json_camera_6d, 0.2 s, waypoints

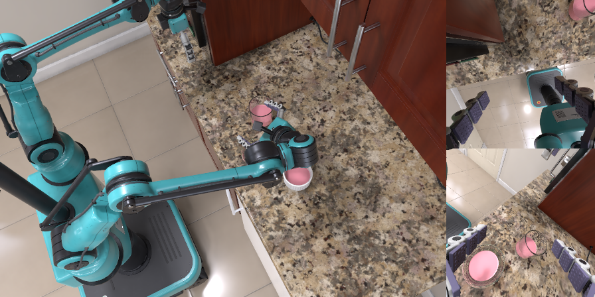R 89 -81 1268, -42 -34 84, 61 -79 -1, 116. L -123 -318 1345, 10 42 90, 43 80 -43, 116. Camera 2202, -10 -42 -90
{"right": {"position": [0.089, -0.081, 1.268], "rotation": [-0.667, -0.510, -0.543, 0.614, -0.789, -0.013], "gripper": 0.116}, "left": {"position": [-0.123, -0.318, 1.345], "rotation": [0.899, -0.428, 0.098, 0.426, 0.798, -0.426], "gripper": 0.116}}

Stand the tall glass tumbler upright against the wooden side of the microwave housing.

{"right": {"position": [0.136, -0.108, 1.306], "rotation": [-0.324, -0.595, -0.735, 0.795, -0.593, 0.129], "gripper": 0.116}, "left": {"position": [-0.123, -0.318, 1.346], "rotation": [0.898, -0.428, 0.099, 0.427, 0.798, -0.425], "gripper": 0.116}}
